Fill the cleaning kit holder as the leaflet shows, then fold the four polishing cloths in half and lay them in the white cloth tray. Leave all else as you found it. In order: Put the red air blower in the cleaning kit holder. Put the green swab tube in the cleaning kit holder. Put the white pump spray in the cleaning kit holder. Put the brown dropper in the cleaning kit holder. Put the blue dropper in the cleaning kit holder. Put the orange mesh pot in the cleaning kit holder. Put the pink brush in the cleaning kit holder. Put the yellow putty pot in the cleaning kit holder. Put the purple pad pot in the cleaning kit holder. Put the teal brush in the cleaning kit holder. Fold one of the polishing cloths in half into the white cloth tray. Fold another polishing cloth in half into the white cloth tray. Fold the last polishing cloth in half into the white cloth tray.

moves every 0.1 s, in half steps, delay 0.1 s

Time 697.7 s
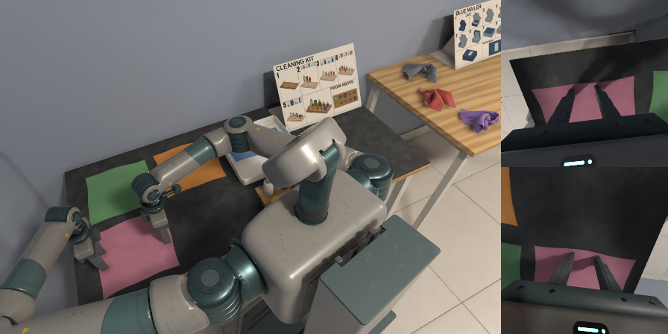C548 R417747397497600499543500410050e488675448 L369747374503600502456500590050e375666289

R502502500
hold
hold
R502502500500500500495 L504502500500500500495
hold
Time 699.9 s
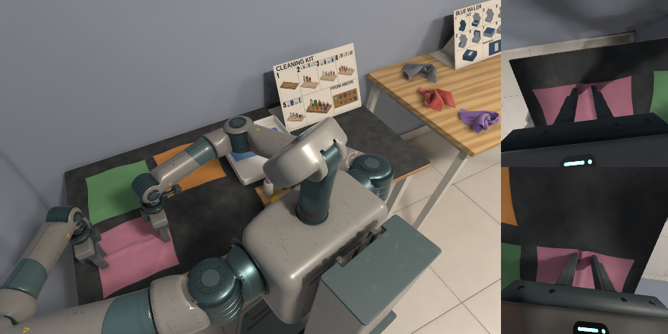C548 R417747397497600499543500410034e488675448 L369747374503600501456500590034e375666289

hold
L504502498500500500500
hold
R502502500500500500496 L504502498500500500496
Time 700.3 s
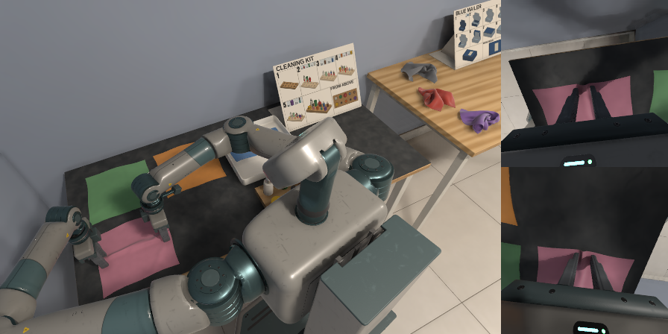C548 R417747397497600499544500410029e488675448 L369747374503600501457500590029e375666289

hold
L502502500
hold
R504502500498500500495 L502502500500500500495
hold
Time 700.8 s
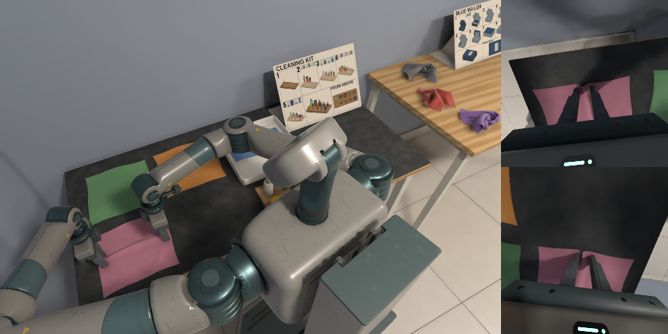C548 R417747397497600499544500410026e488675448 L369747374503600502457500590025e375666289

hold
hold
R504502500500500500496 L502502498500500500496
hold
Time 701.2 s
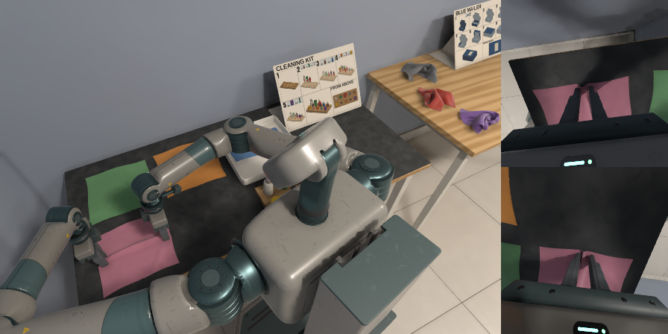C548 R417747397497600498544500410021e488675448 L369747374503600502457500590021e375666289

R504502500500500500495 L504502498500500500495
hold
R504502500500500500496 L504502498498500500497
hold
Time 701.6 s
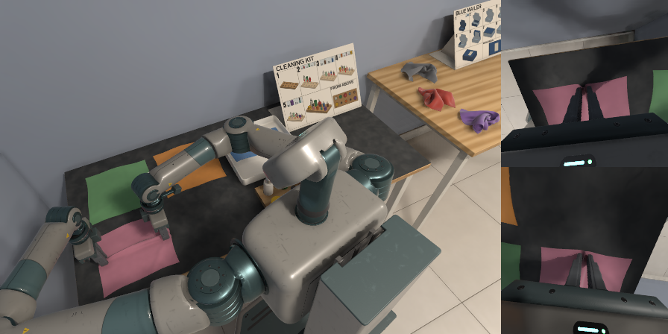C548 R417747397497600498544500410013e488675448 L369747374503600502457499590013e375666289

R504502498500500500497 L502502498498500500497
hold
L502502498500500500497
hold
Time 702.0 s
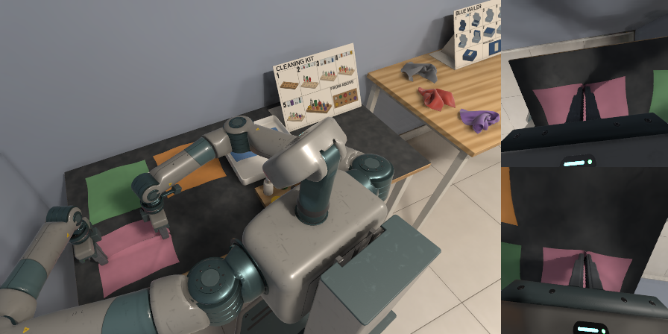C548 R417747397497600499544500410006e488675448 L369747374503600501457500590006e375666289

R504502500500500500497
hold
hold
L502502498500500500505
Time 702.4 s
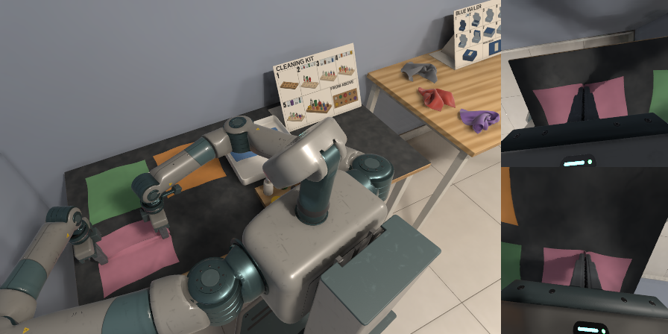C548 R417747397496600499544500410003e488675448 L369747374503600502457500590002e375666289

hold
R504504498500500498505
hold
hold
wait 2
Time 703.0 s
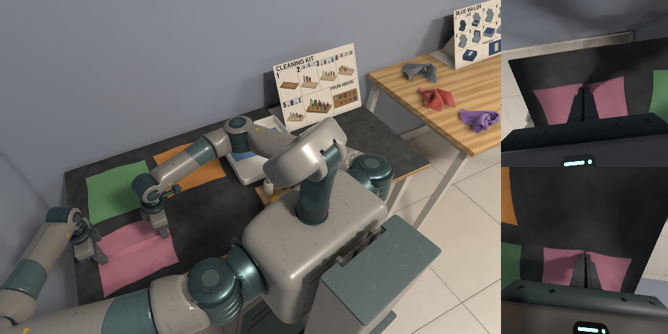C548 R417747397497600499544500410003e488675448 L369747374503600502457499590002e375666289

hold
R504498500 L502496498
R504490500 L502488498
R504476500498500500500 L502476500
R504462500 L502458502500500498500
R504444502 L504442502
R504432504500500502500 L504430502
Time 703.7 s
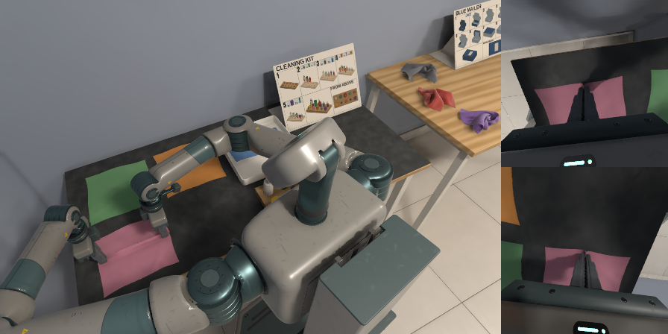C548 R417745397497600498544499410003e488673448 L369745374503600502457500590002e375665289

R502418504500500504500 L504418504500500498500
R502410504 L502410504
R504404504498500502500 L504404506502500498500e500472506
R504400506498500502500 L504400506502500498500e499470510
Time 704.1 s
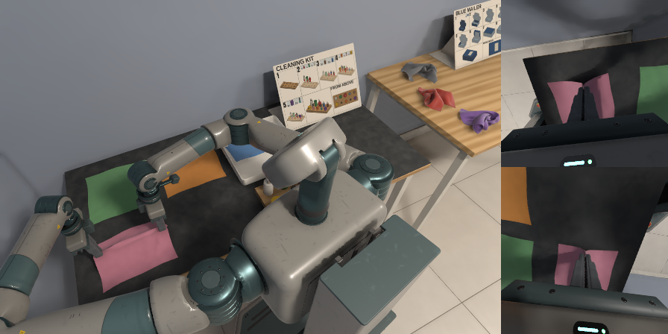C548 R417733398495600498544500410003e489667450 L369733374505600502457500590002e375662288

R504400504 L504400504502500496500e499468510
R504402506498500502500 L504402504
R504406506 L504406506
R507414510500500502500 L507414510500500498500
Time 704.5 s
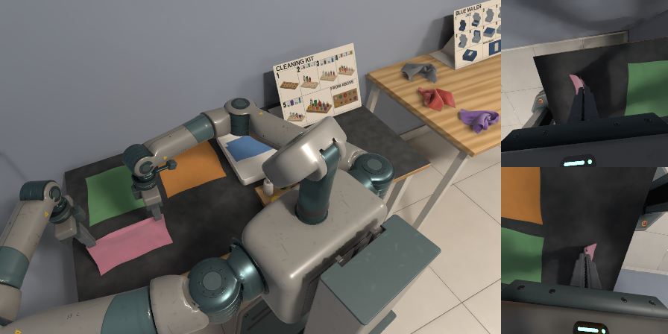C548 R417718398494600497544500410003e490658451 L370718375506600503456500590002e375657289

R509426514500500504500 L511424513
R513438517 L515438519502500498500
R519454523 L519452525502500500500
R524466531502500502500 L524466531
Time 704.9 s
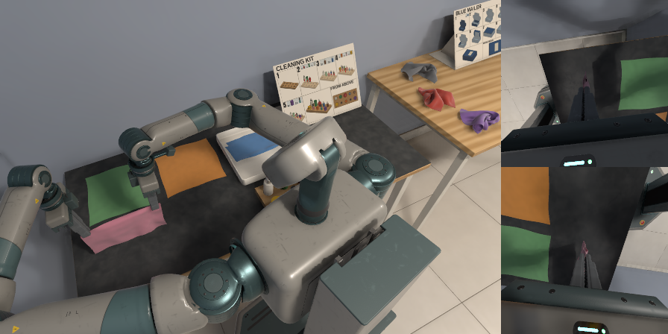C548 R418705401492600497544500410003e492649453 L371705378508600504456500590002e374653293

R528480536 L528480536504500502500
R532490542504500502500 L532490542
R539496548504500502500 L537496548504500502500
R541498554504500502500 L541498554504500502500e494490544
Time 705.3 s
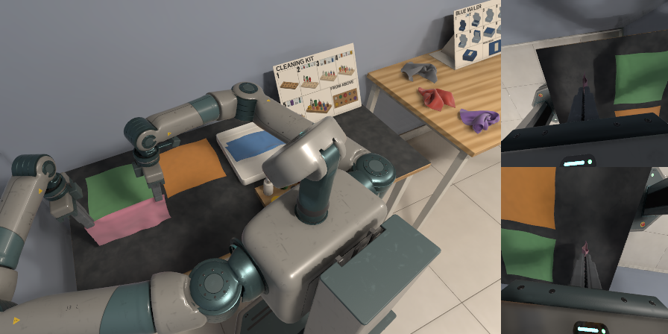C548 R422702406492600498544501410003e495648457 L374702383507600505456498590002e373652296

R546498562506500502500 L548498561506500502500
R550498567506500502500 L550496567506500504500
R554498571506500502500 L554496571508500504500
R558498577506500504500 L556496577
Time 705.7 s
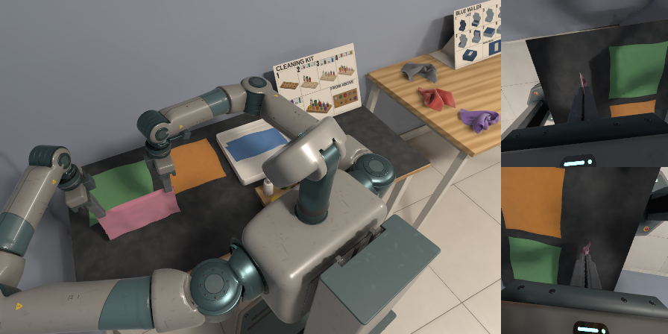C548 R429702416490600501544505410003e505648466 L382702393506600508456495590002e372650306

R561498581506500504500 L561498581508500504500
R565498585506500504500 L563498587508500504500
R567498590508502502500 L567498590508500504500
R569498594508500502500 L569498594508500504500
